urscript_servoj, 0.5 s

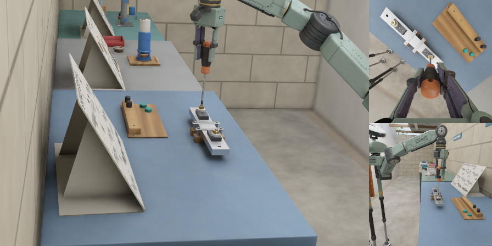R joints 66 120 -84 53 -68 112 -52, 707 -345 235, 1 0 -100, 69 -72 0, 30. Torso joints 583. Base. Camera 1107 1438 681, -18 -92 -35, -98 17 7
servoj([1.1525, 2.0920, -1.4688, 0.9188, -1.1928, 1.9464, -0.8997])
rq_move(190)
set_torso([0.583])
set_base([0.000, 0.000, 0.0000])

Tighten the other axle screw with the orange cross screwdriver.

servoj([1.1462, 2.1367, -1.5735, 0.9023, -1.1040, 1.9094, 0.2304])
rq_move(255)
set_base([0.000, 0.000, -0.0001])
